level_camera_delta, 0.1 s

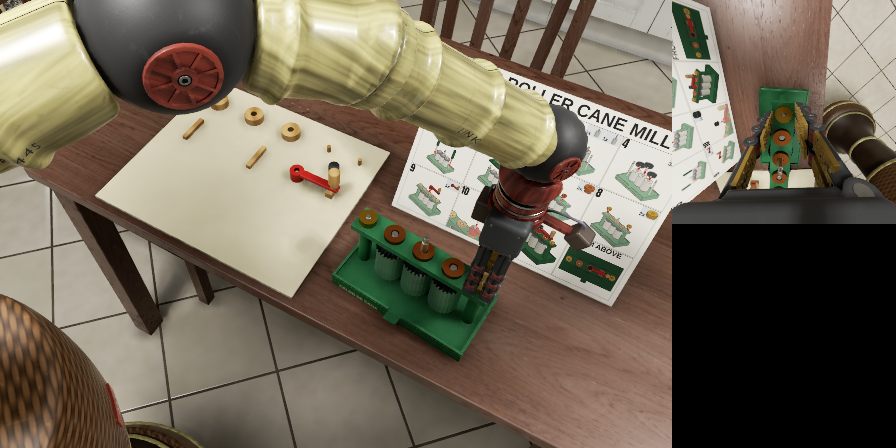R 227 735 427, 0 100 0, -49 0 -87, 36. Camera 898, 1 82 57, 100 -1 0

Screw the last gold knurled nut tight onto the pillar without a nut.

R500501500500452499482
